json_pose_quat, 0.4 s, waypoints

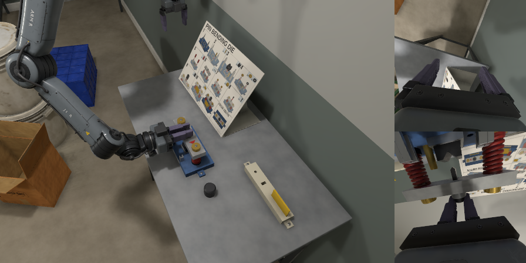R 302 -353 129, 91 42 -6, -42 91 0, 21. L 220 220 213, 0 0 -100, 84 54 0, 94. Base. Camera 349 -947 818, -2 65 -76, 100 2 -1
{"right": {"position": [0.302, -0.353, 0.129], "rotation": [0.670, -0.156, 0.711, 0.147], "gripper": 0.021}, "left": {"position": [0.220, 0.220, 0.213], "rotation": [0.000, 0.478, 0.878, -0.001], "gripper": 0.094}, "base": [0.000, 0.000, 0.000]}

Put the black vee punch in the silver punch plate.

{"right": {"position": [0.303, -0.353, 0.129], "rotation": [0.668, -0.155, 0.713, 0.149], "gripper": 0.033}}
